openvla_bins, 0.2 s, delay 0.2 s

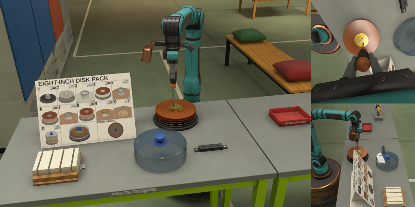R 80 -135 1464, 3 88 47, -8 47 -88, 33. Base. Camera 814, -3 -88 -47

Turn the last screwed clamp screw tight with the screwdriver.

128 128 128 128 128 128 54 128 128 128
